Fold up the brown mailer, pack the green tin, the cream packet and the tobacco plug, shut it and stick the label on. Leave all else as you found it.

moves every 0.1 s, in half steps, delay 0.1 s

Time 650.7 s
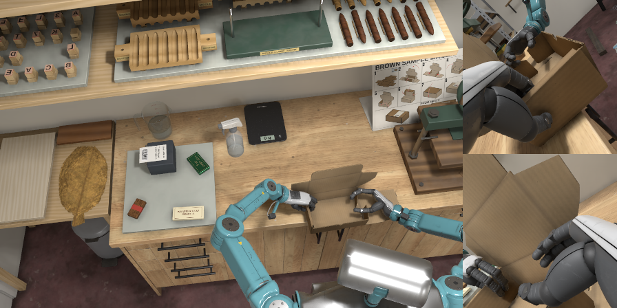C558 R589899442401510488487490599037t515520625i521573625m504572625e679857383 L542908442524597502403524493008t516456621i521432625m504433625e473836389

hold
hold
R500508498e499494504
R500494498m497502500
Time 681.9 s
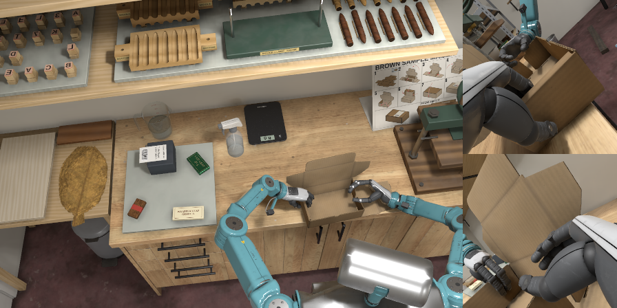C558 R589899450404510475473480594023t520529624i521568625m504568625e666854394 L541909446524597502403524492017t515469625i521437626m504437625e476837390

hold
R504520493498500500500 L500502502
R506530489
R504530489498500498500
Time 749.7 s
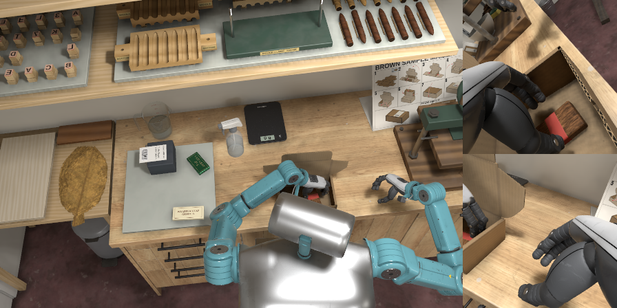C558 R608886444451587492485500599040t515520624i521574626m504575625e650871358 L553901456500600500402501478052t515487624i521419625m504420625e468872420

L453432488500496502500t500511500i500489500m500488500
L425452488500492502500t500511500i500489500m500489500
L402472487500490500500
L393486485498490500500
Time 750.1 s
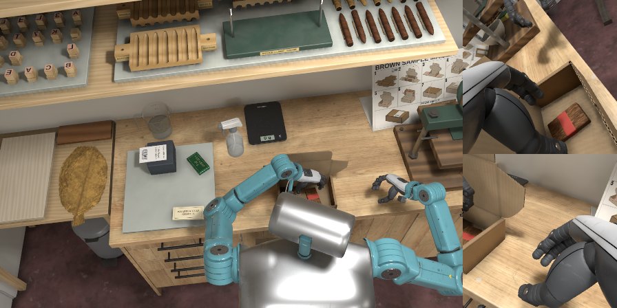C558 R608886444451587492485500599040t515520624i521574626m504575625e650871358 L541889453500600501403500474073t515497625i521409626m504409625e456870420

L389492485498490500500
L390494487498490500500
L390494487498490502500
L390494487500490502500
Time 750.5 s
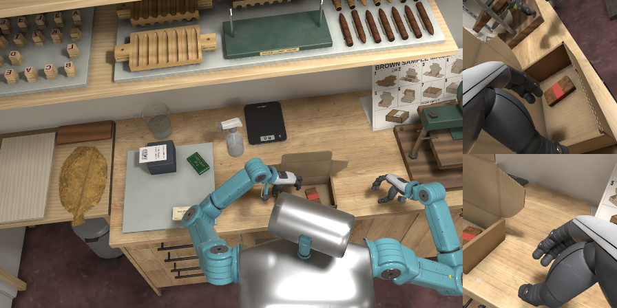C558 R608886444450587492485500599040t515520624i521574626m504575625e650871358 L518886450501600500406501467076t515499624i521407625m504408625e437870412

L388492487500490502500
L389494493498490500500
L392498508498490500500
L398502529500488502500
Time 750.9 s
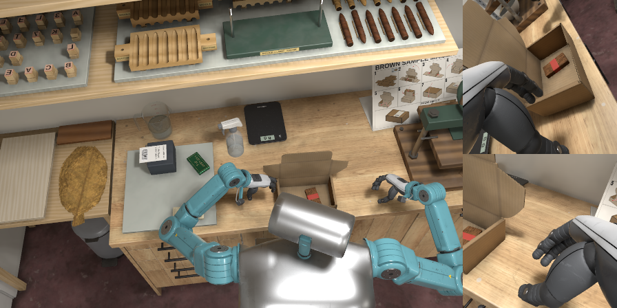C558 R608886444450587492485500599040t515520624i521574626m504575625e650871358 L495885449501600500408501460076t515499624i521407625m504408625e419866400

L407506552500488502500
L414510568500490500500
L417512574500490500500
L417512574500490502500
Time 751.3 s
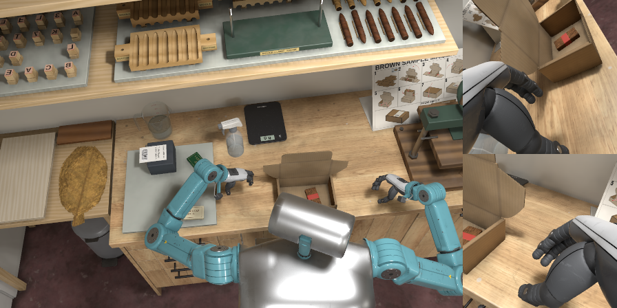C558 R608886444451587492485500599040t515520624i521574626m504575625e650871358 L475886460501600500412501453076t515499624i521407625m504408625e414862397

L417512572500490502500
L419512573500490500500
L419512575502488500500
L419512575502488502500
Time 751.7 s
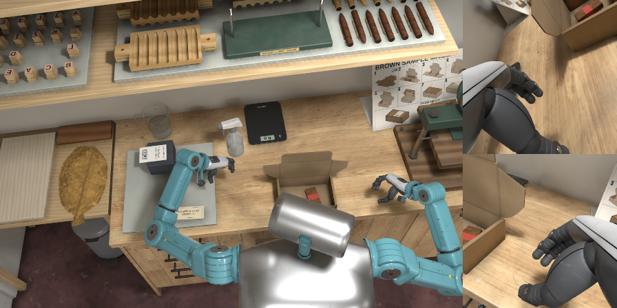C558 R608886444451587492485500599040t515520624i521574626m504575625e650871358 L458889476501600499415501447076t515499624i521407625m504408625e416860401

L419512575502488502500
L421510573502490502500
L423510572502490502500
L437510558500492502500
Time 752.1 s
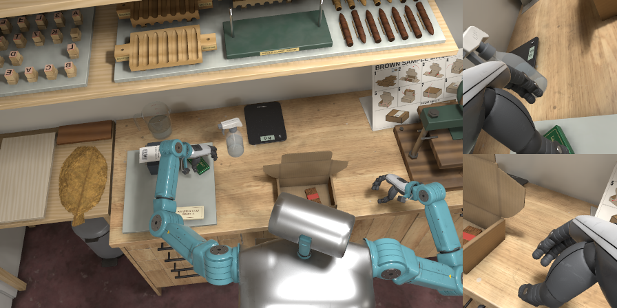C558 R608886444451587492485500599040t515520624i521574626m504575625e650871358 L441891491501600500420501440076t515499624i521407625m504408625e421854411

L457508540500494502500
L475504523502496502500
L489500512
hold
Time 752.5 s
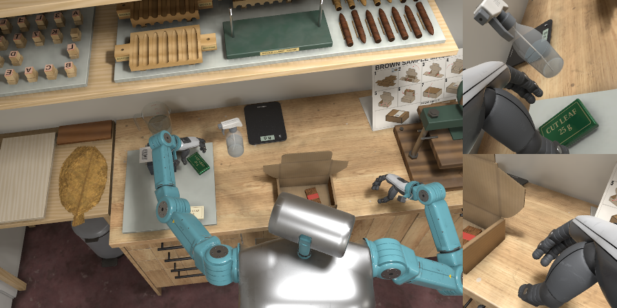C558 R608886444451587492485500599040t515520624i521574626m504575625e650871358 L432893499501600500422500437076t515499624i521407625m504408625e426849418

hold
hold
L502508500m500501500
L505520503500502500500t500499500i500501500
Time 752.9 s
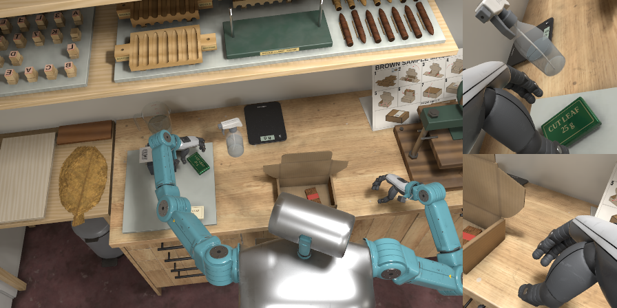C558 R608886444451587492485500599040t515520624i521574626m504575625e650871358 L432893499500600500422500437076t515499624i521407625m504408625e426850418

L509536508500504500500
L512550511500506500500
L512554509
L509552506500502500500m500499500
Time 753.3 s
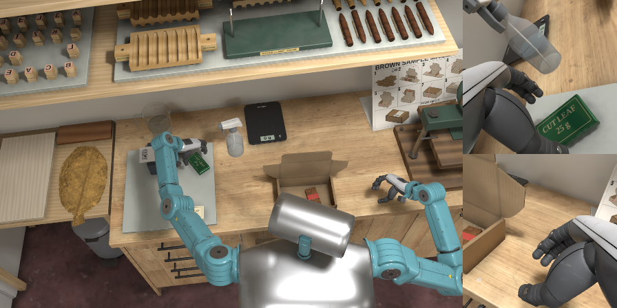C558 R608886444451587492485500599040t515520624i521574626m504575625e650871358 L435902501500600500420500440075t515498624i521408625m504409625e431850421

L503546503500502500500
L502536502
L502524500
L500516500
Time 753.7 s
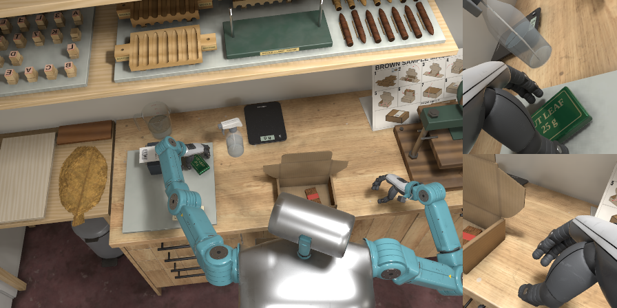C558 R608886444451587492485500599040t515520624i521574626m504575625e650871358 L435910501500600500420500441075t515498624i521408625m504408625e436849424

hold
hold
hold
L500500500t500495500i500505500m500505500
hold
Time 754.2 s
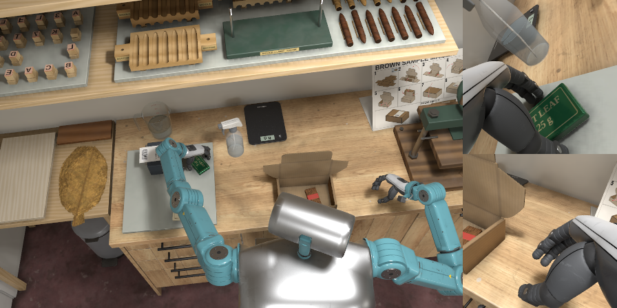C558 R608886444451587492485500599040t515520624i521574626m504575625e650871358 L435911501500600500420500440075t515498624i521408625m504408625e437849425

Li500505500m500505500
Lt500496500i500505500m500505500
Lt500496500i500505500m500505500
Lt500496500i500505500m500505500
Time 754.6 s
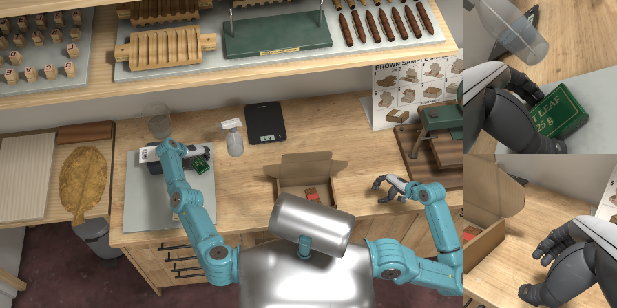C558 R608886444451587492485500599040t515520624i521574626m504575625e650871358 L435911501500600500420500440062t515493624i521415625m504415625e437849425

Lt500496500i500505500m500505500
Lt500496500i500505500m500505500
Lt500496500i500505500m500505500
Lt500501500i501500500m500499500
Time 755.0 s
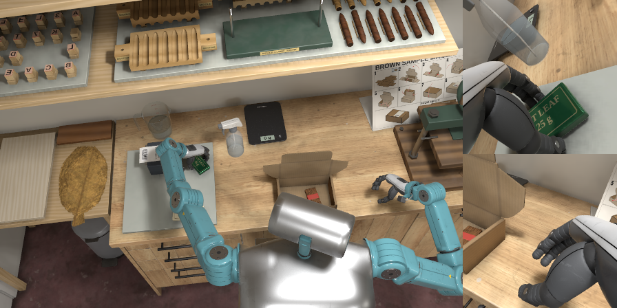C558 R608886444451587492485500599040t515520624i521574626m504575625e650871358 L435911501500600500420500440054t515490625i521421626m504420625e437849425

Lt500495500i500503500m500501500
Lt500489499i500506499m500502499
Lt501485499i500508499m500504499
Lt501487499i500508499
Lt501486499i500510499m500505500
hold
hold
Lm500505499
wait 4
L500490500
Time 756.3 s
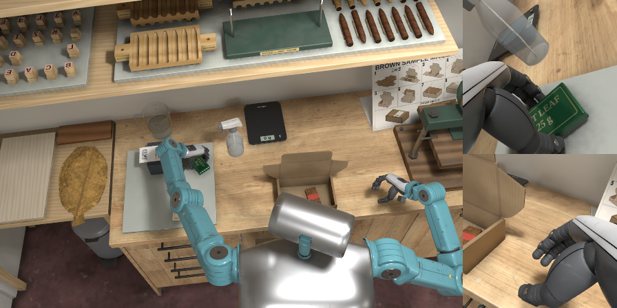C558 R608886444451587492485500599040t515520624i521574626m504575625e650871358 L435911501500600500420500440051t515488625i521422625m504421625e437849425

L500476500
L500456500
L503438497
L515430485500502500500
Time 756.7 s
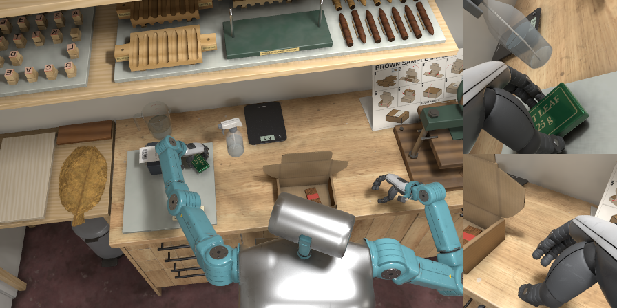C558 R608886444451587492485500599040t515520624i521574626m504575625e650871358 L435905501500600500420500440051t515488625i521422625m504421625e432850421

L534438466500504500500
L554456446500508500500
L570474431500510498500e453534441
L577484426498512498500e463528445
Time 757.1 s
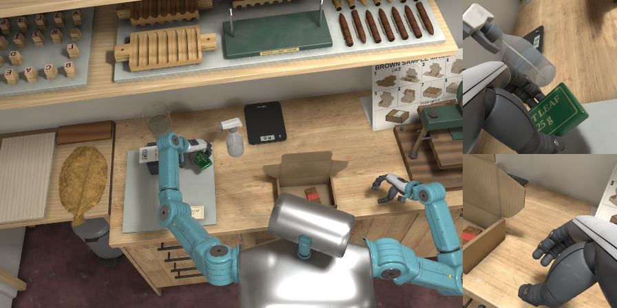C558 R608886444451587492485500599040t515520624i521574626m504575625e650871358 L444893493499600500417499444051t515488625i521422625m504421625e422857410

L579486425498512498500
L579486427498512498500
L577484426498510498500
L577484426500510498500
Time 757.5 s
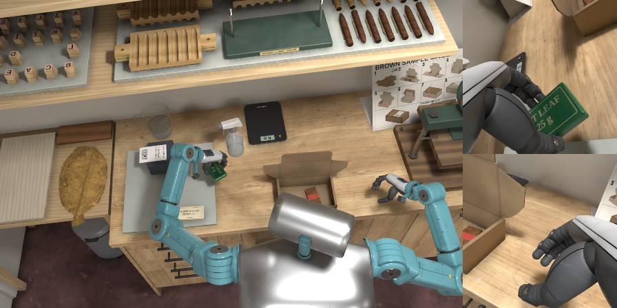C558 R608886444451587492485500599040t515520624i521574626m504575625e650871358 L460890477499600500413500450051t515488625i521422625m504421625e417861402

L577486426500512498500
L577486426498512498500
L579484429498512500500
L580486431498512500500t502486498i499509499
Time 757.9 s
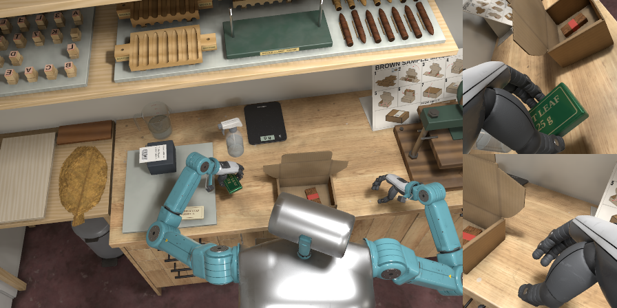C558 R608886444451587492485500599040t515520624i521574626m504575625e650871358 L476887461500600501410500457051t515488625i521422625m504421625e416864398

L585488438498512498500
L593494456498510498500
L601498478500512500500
L605502498500512500500
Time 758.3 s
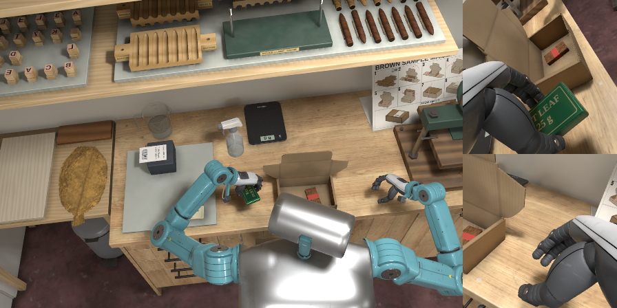C558 R608886444451587492485500599040t515520624i521574626m504575625e650871358 L494885450500600500407500464051t516488624i521422626m504422625e424867404

L604506510500510498500
L605508514500510498500
L605508514500510500500
L601508513500510500500
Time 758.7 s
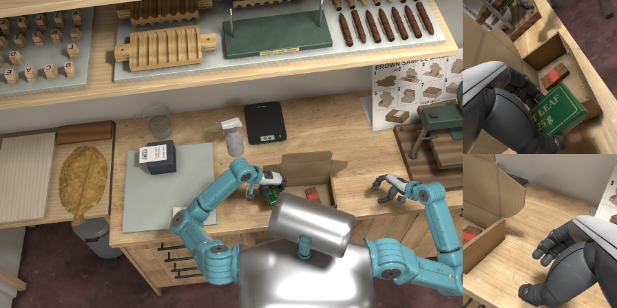C558 R608886444451587492485500599040t515520624i521574626m504575625e650871358 L517887452500600500404500472051t516488624i521422626m504422625e441870415

L591506513500510498500
L567504510500508498500t500486499
L543502507
L520502504
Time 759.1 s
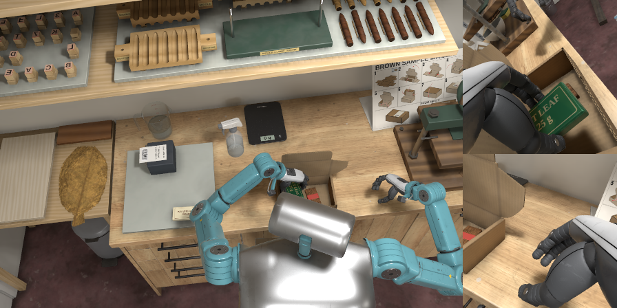C558 R609886444451587492485500599040t515520624i521574626m504575625e650871358 L534888454500600499402500478051t516488624i521422626m504422625e454869420

hold
hold
hold
L500510500
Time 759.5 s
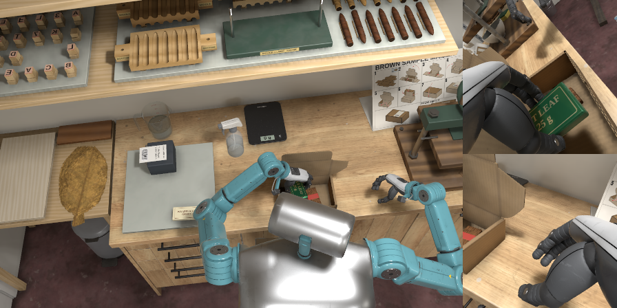C558 R608886444451587492485500599040t515520624i521574626m504575625e650871358 L535888454500600500402500478051t516488625i521422626m504421625e454869420

L500522502502502500500
L499540504
L499554504500500500500t499486499
L499564504
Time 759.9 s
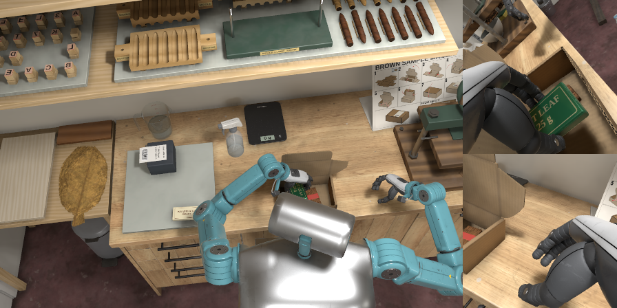C558 R608886444451587492485500599040t515520624i521574626m504575625e650871358 L535894455500600500402500479051t516488625i521422626m504421625e454872418

L499566504
L499564504
L500556502
L500544500
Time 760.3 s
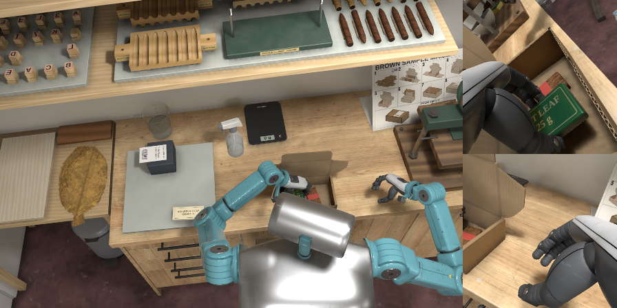C558 R608886444451587492485500599040t515520624i521574626m504575625e650871358 L535908456500600500402500478051t515488625i521422626m504421625e454877414

L500530500
L500518500
L500510500
L500506500
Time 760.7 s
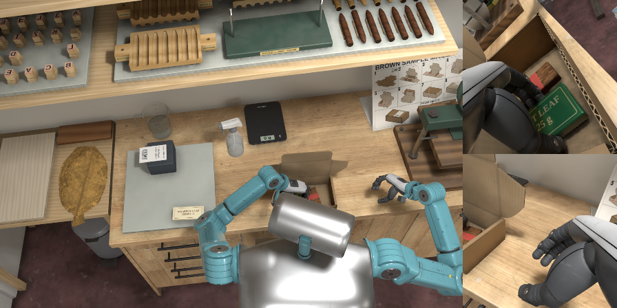C558 R608886444451587492485500599040t515520624i521574626m504575625e650871358 L535913456500600500402501478051t515488625i521422626m504422625e454878412

hold
hold
L500500500500500500500
hold
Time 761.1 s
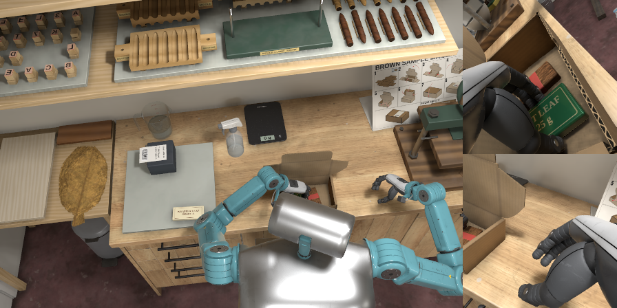C558 R608886444451587492485500599040t515520624i521574626m504575625e650871358 L535913456501600501402501478051t515488625i521422626m504422625e453878412

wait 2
Lt501491499i500505499m500503499
Lt500498500i500501500m500501500
Lt500501500i500499500m500499500
Lt500501500i500498500m500498500
Lt500502500i500498500m500497500
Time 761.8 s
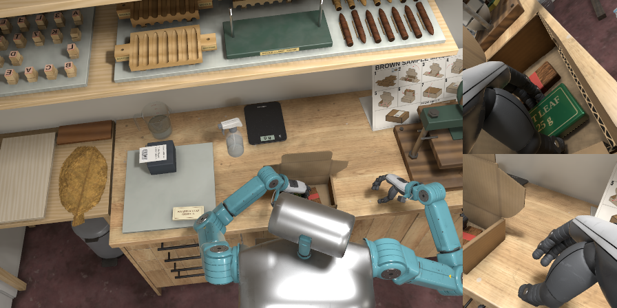C558 R608886444451587492485500599040t515520624i521574626m504575625e650871358 L535914456501600501402501478055t515490625i521420626m504420625e453878412

Lt500502500i500497500m500497500
Lt500504500i500494500m500493500
Lt500502500m500493500
Lt501500500m500495500
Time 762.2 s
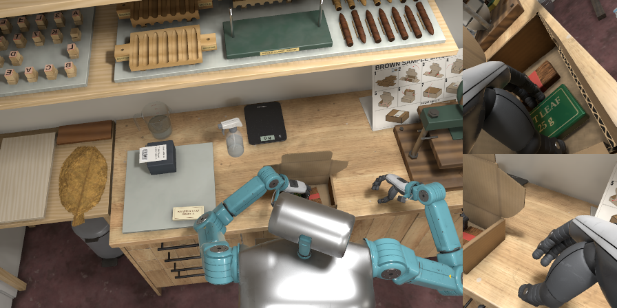C558 R608886444451587492485500599040t515520624i521574626m504575625e650871358 L535914456501600501402501478063t515493625i521415626m504415625e453878412

Lt500499500m500499500
Lm500501500
hold
L500498500
L500490498
L500474498500500502500
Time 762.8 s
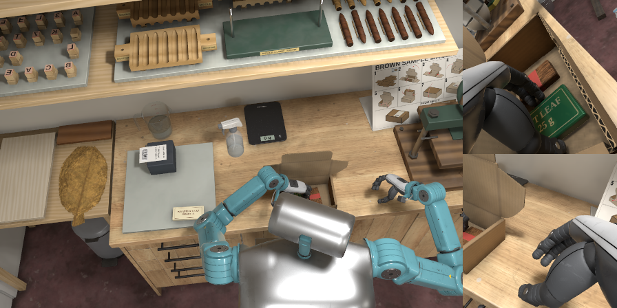C558 R608886444451587492485500599040t515520624i521574626m504575625e650871358 L535913456501600500402501478063t515492625i521414626m504414625e453878412

L501452496
L501434494
L497424493
L487424493498498500500t500505500i500494500m500495500
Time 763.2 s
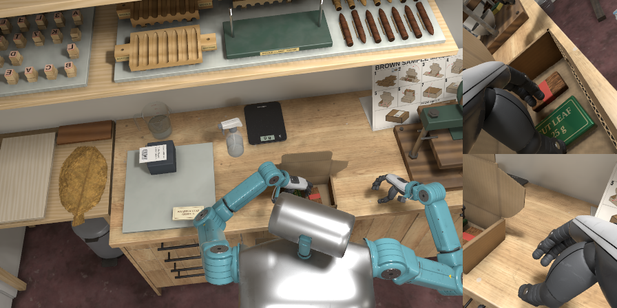C558 R608886444451587492485500599040t515520624i521574626m504575625e650871358 L535900455500600501402500478063t515492625i521414626m504414625e453874416

L469432491498490500500t500508500i500492500m500492500
L447446489500482500500
L421464485500472500500
L403480484500466500500
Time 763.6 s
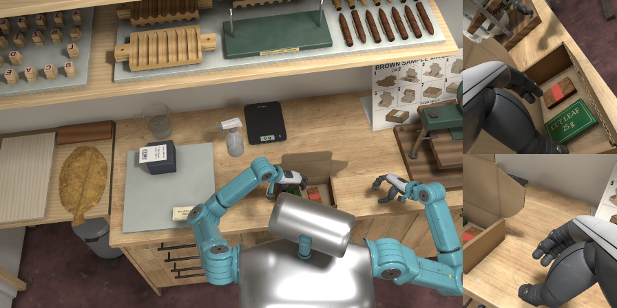C558 R609886444451587492485500599040t515520624i521574626m504575625e650871358 L524888452500600501406501466078t515500625i521407626m504407625e444871415

L395488484498462500500
L395488484498462502500
L395490484500464502500
L395492484500464502500
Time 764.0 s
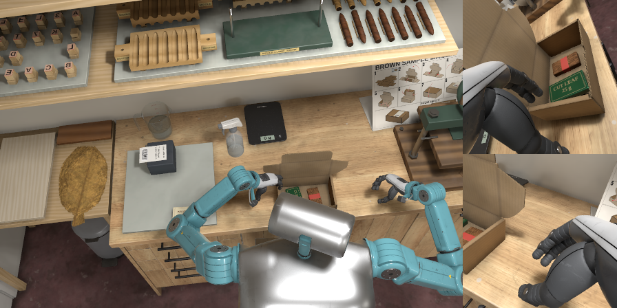C558 R608886444450587492485500599040t515520624i521574626m504575625e650871358 L502886449500600501419501442079t515500625i521407626m504406625e426870404

L395496484498462500500
L395500486498462500500
L394504488500464502500
L392508487500464502500
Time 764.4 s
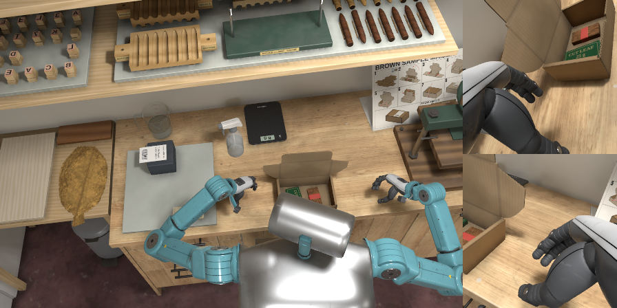C558 R608886444450587492485500599040t515520624i521574626m504575625e650871358 L480885446500600500437500422079t515500625i521407626m504406625e410864387

L393512485500462500500
L399512487500464500500e447432413
L412510490500470502500
L422508492500474502500e460396447
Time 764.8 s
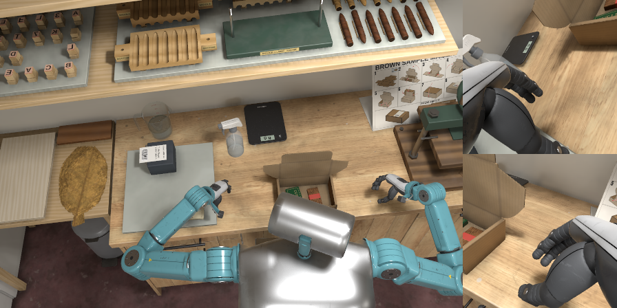C558 R608886444451587492485500599040t515520624i521574626m504575625e650871358 L459888443500600500459500409079t515500625i521406626m504406625e398850369

L434508494500476500500e465338472
L442506494500480500500e485310495
L444506492500480500500e503342503
L444504492500480500500
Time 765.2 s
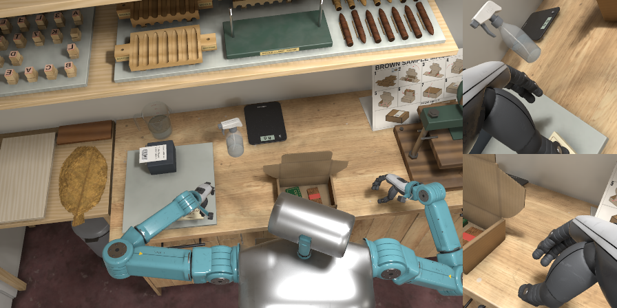C558 R608886444451587492485500599040t515520624i521574626m504575625e650871358 L446889442500600500474500403079t515501625i521406626m504406625e394816366

L440506491500480500500
L422508490500474500500
L419508489500472500500
L438506493500478502500
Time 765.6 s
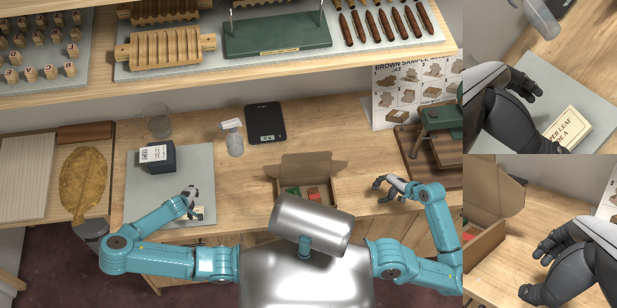C558 R608886444451587492485500599040t515520624i521574626m504575625e650871358 L431891440501600500492501400079t515501625i521406626m504406625e397804362

L462504496500486502500
L484502499
hold
hold
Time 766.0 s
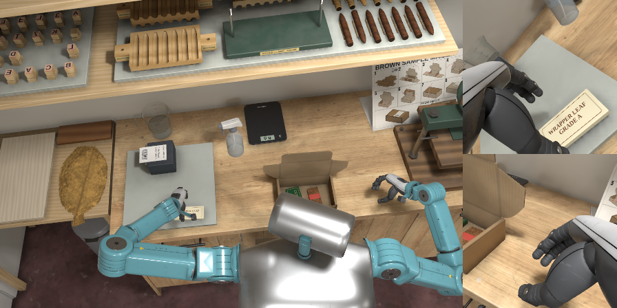C558 R608886444451587492485500599040t515520624i521574626m504575625e650871358 L426891439500600500498500400079t515501625i521406626m504406625e397803361

L502508502
L505520505500498500500
L508536510500496500500
L507550514500494500500
